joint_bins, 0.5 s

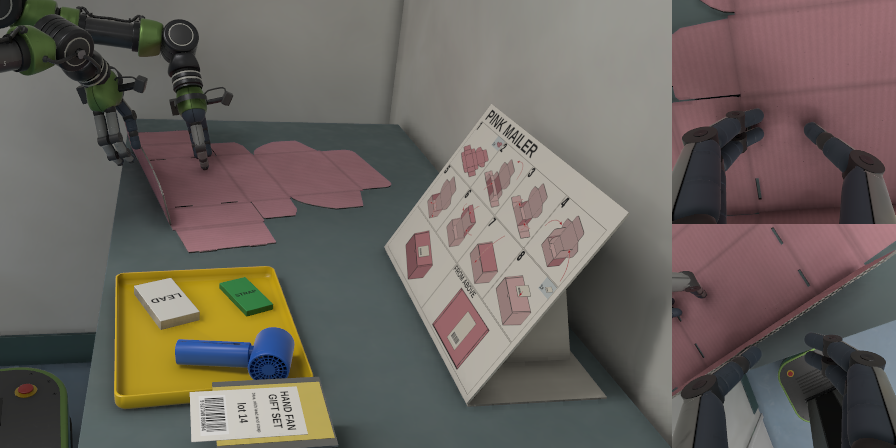R joints -36 -20 113 12 -46 138, 384 -21 90, 33 -6 -94, -39 -92 -8, 47, tips 0 -34 146, 12 31 147, -12 30 147. L joints -6 8 76 39 -76 78, 544 109 21, 21 2 -98, -11 -99 -4, 44, tips 0 31 145, 12 -30 146, -12 -29 147. Torso joints 738. Base. Camera 289 -1365 584, 32 84 -43, 94 -32 9

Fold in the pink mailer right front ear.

205 115 143 179 128 98 90 128 128 128 128 128 128 128 128 128 128 128 128 128 128 128 112 128 129 128 128 128 128 128 127 127 128 128 128 128
